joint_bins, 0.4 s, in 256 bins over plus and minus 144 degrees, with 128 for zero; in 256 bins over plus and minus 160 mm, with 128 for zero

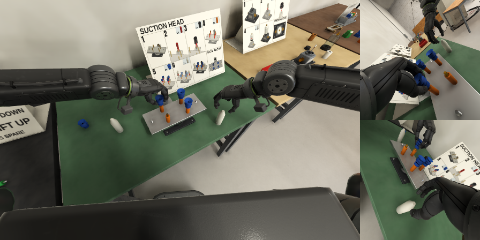R joints 107 72 -116 127 88 -42 0, 431 -195 104, 0 0 -100, 59 81 0, 38, tips 13 14 104, 20 65 105, 5 65 105, -9 34 55, -18 33 50. L joints 102 51 -112 124 68 -25 25, 462 47 130, 14 -23 -96, -47 84 -27, 19, tips 11 -23 104, 20 -54 105, 5 -55 105, -8 -36 47, -18 -35 43. Torso joints 703. Base. Camera 123 -5 510, 54 -4 -84, -7 -100 0

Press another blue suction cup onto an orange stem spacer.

128 128 128 128 128 128 128 120 128 128 128 128 128 128 128 128 128 128 128 128 128 128 128 126 128 128 128 126 128 129 15 129 128 128 128 128 128 128 128 128 128 128 128 128 128 128 128 128 128 128
